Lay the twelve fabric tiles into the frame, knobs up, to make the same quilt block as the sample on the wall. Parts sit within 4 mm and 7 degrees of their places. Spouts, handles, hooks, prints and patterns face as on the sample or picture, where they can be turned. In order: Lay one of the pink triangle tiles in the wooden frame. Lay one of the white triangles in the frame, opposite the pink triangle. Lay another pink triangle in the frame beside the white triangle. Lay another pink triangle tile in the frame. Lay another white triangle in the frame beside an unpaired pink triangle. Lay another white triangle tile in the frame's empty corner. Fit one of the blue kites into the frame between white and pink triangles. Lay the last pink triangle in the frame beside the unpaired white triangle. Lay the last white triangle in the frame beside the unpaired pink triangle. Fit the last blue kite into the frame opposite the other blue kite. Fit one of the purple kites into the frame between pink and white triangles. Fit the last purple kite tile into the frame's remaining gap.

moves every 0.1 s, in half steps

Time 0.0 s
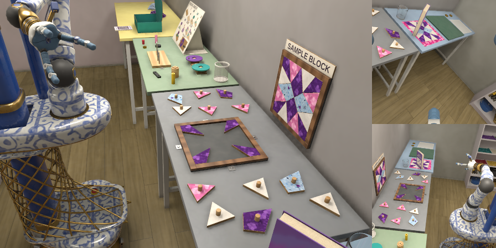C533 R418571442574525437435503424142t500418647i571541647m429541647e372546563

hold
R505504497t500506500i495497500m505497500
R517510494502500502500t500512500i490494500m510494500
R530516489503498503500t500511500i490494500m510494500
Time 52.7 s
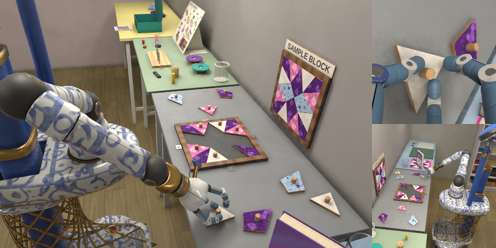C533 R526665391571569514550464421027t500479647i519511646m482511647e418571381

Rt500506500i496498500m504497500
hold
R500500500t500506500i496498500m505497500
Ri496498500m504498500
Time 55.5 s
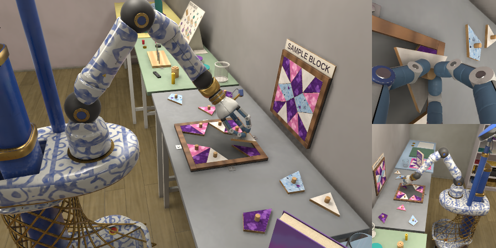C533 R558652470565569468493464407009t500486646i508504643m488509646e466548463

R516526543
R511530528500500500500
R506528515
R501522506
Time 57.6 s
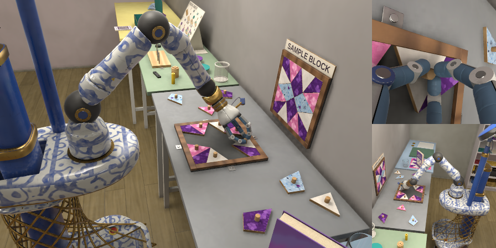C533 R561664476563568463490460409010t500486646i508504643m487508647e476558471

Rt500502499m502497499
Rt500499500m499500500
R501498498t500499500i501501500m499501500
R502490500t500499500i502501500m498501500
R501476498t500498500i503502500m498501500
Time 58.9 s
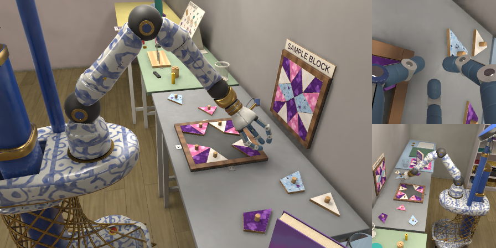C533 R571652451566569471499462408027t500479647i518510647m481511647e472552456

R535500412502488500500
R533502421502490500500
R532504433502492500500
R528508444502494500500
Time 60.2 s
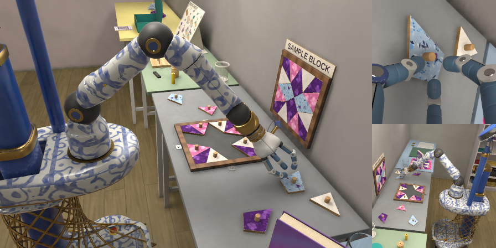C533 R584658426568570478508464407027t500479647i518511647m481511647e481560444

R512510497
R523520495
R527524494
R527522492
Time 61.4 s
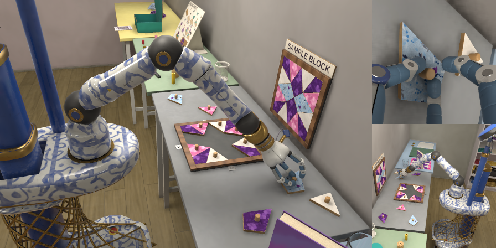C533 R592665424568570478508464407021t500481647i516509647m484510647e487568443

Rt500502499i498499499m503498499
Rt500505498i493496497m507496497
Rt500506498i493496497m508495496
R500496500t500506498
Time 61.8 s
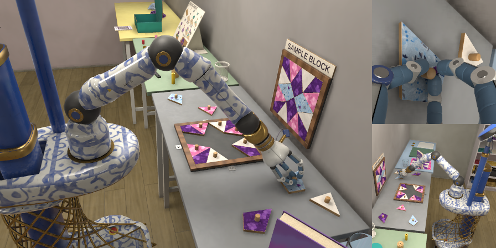C533 R592665424568570478508464407011t500485646i509505645m488508646e487568443

R500488500
R498476500i498499499m505494497
R493462506e483476496
R487452513500498500500
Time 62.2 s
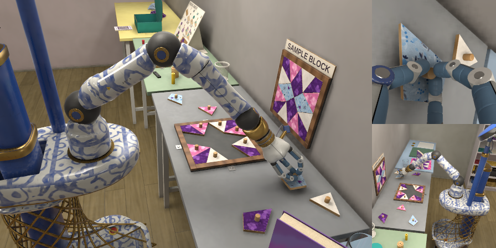C533 R592660425568570478508464407009t500485646i507504644m488509646e485565444

R472450529500494500500
R459456546500490500500
R446470560500482500500
R436486568500474500500
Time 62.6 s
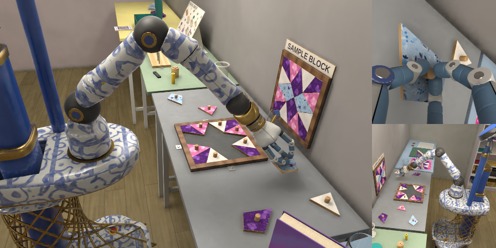C533 R583651434570569484515464408009t500485646i507504644m488509646e476555445

R432496571500470502500m504493497
R433500573500470502500
R433502575502470500500
R433502575502468500500
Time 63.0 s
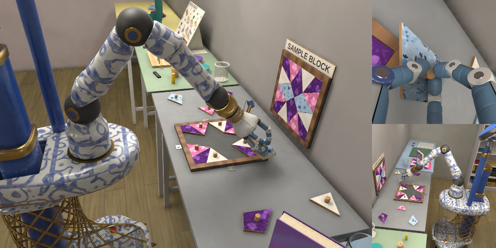C533 R569650451572569500535464414009t500485646i506504643m488508646e467549436

R433502573500468502500
R433500575500468502500
R433500575502468501500
R435500575502470500500
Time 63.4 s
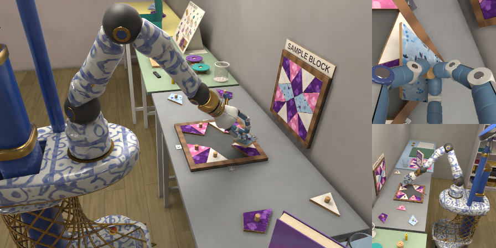C533 R554650468570570517554464424009t500485646i506504643m488508646e461546432

R435502575500470500500
R437502572500470502500
R442504567502476501500
R448510561502484501500
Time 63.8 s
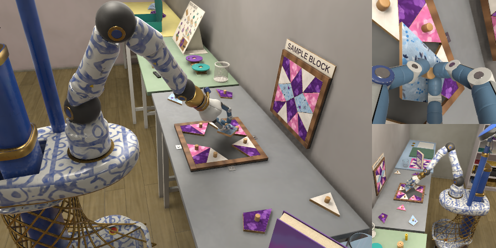C533 R540650484565570531568464437009t500485646i506504643m488508646e458545430

R456516551500490500500
R464522541500494500500
R474528529e528518496
R486530518502498501500e531522491
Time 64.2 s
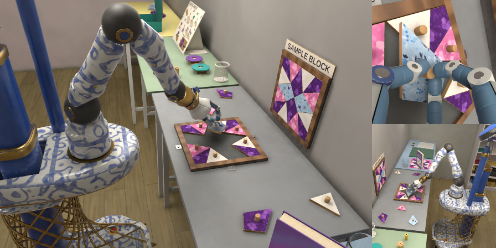C533 R531655493563570534571464440009t500485646i506504643m488508646e462547432

R494524508e525518494
R499516502t500505498m503493497e517514494
R500508500e509508496
Re502502500
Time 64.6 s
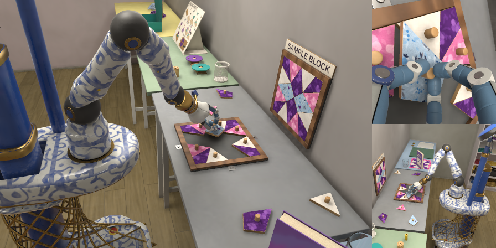C533 R531659494563570535572465440009t500485646i506504643m487508646e466550431

hold
hold
R500502498498496500500
R499508496496492501500
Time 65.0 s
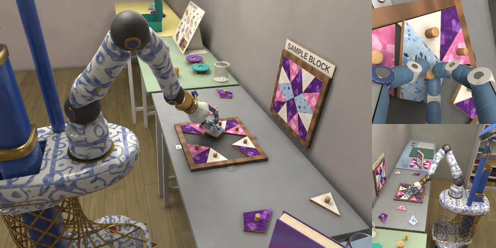C533 R531660494562570535573464441009t500485646i506504643m487507646e466550431

R499512496
R501512498
R500510500
R499508502
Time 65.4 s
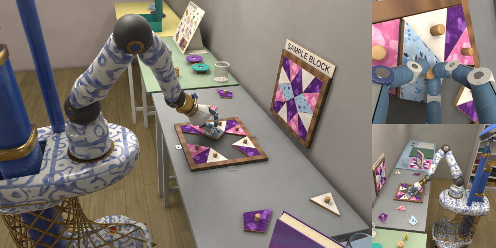C533 R531662494561570536574464444009t500485646i506504643m487507646e468552429

R499506504
R499504504
hold
hold
R500500500t500504498m504495498
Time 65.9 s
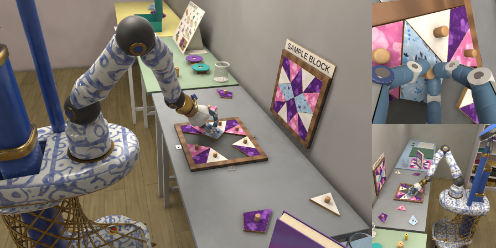C533 R530663494561570536574464444009t500485646i506504643m487507646e469553430

Rt500501499m501498499
R502500500t500499500i501500500m499500500
R502498500t500499500i501501500m499501500
R500488500t500498500i502501500m498501500
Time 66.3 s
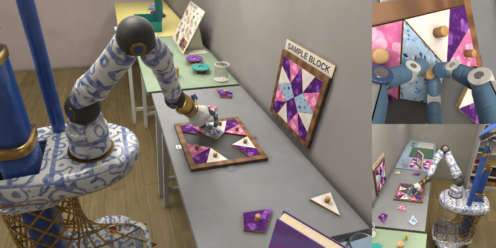C533 R531663494561570536574464444011t500484647i507504643m486508647e469553430

R499476502t500498500i503502500m498501500
R496462511500498500500t500496500i507504501m496502500
R493456524500496500500i508505502
R490460547500490500500i507504503
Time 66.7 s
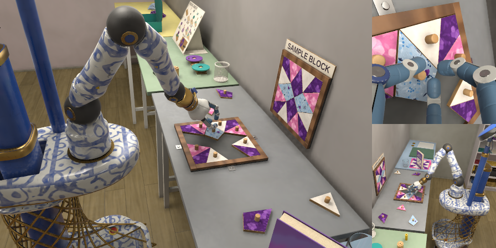C533 R530656497561570537575464445021t500480647i513507644m482510647e462547434

R486470571502484500500t500499500i505503502
R481484586502478500500
R480494591502476500500i502501501
R482500590500474500500e531516526
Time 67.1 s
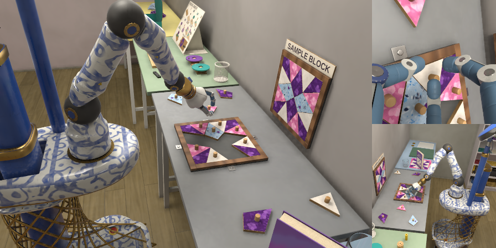C533 R526652515555570546582464456026t500479647i517510646m481511647e463546441

R484502584500476500500e530518524
R488506571502480501500e528518524
R492510561502486500500e530518524
R499516548502490500500e532522521
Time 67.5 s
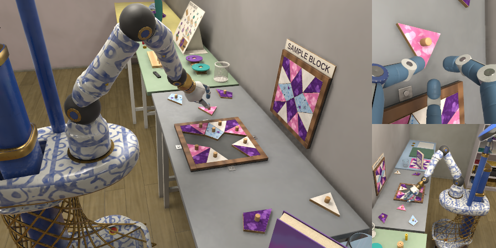C533 R523653531547570554588464469027t500479647i518511647m481511647e469550448

R506522534e531522518
R507520521e525520513
R506516509
R503508503
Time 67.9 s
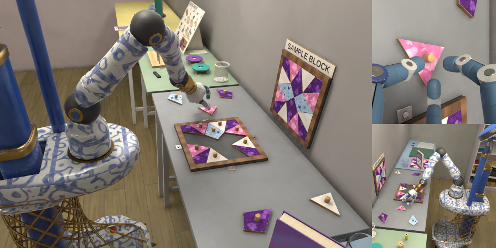C533 R524658537546570555589465471027t500479647i518511647m481511647e475554451

hold
hold
hold
hold
R508510508
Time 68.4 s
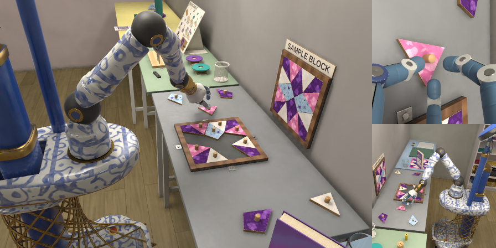C533 R524658537546570555589465471027t500479647i518511647m481511647e475554451

R516520517
R519526520
R516524517
R514518515
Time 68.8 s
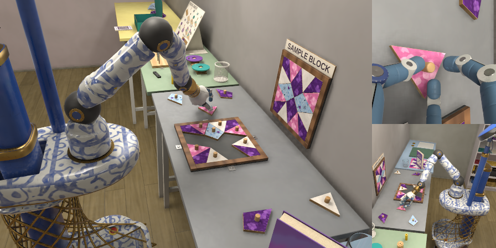C533 R528663541546570555589465471027t500479647i518511647m481511647e480559454

R510514510
R505508505
R500502502
hold
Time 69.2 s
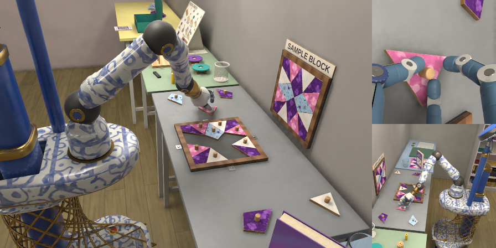C533 R529665542546570555589465471027t500479647i518511647m481511647e482561456

Rt500503500i497498500m503498500
Rt500505500i495497500m505497500
Rt500505500
Ri498499500
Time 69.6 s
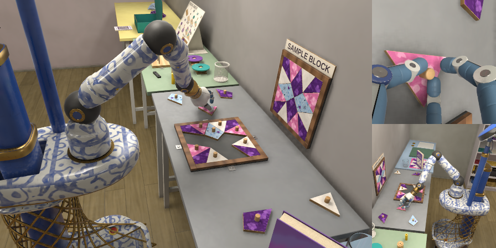C533 R529665542546570555589465471018t500483647i514508647m485508647e482561456

Rt500504498i495497497m506497497
Rt500505497i493496496m508496496
R500498500
R500488500m505495497
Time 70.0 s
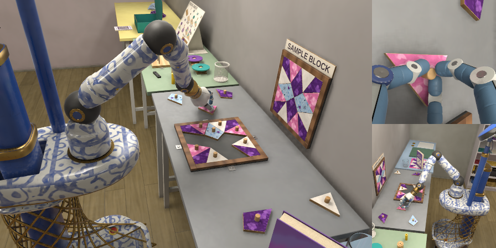C533 R529665542546570555589465471010t500485645i508505644m488509646e482561456

R500474498t500504499m504494497
R500460492
R504450483500502500500
R509450461500508500500
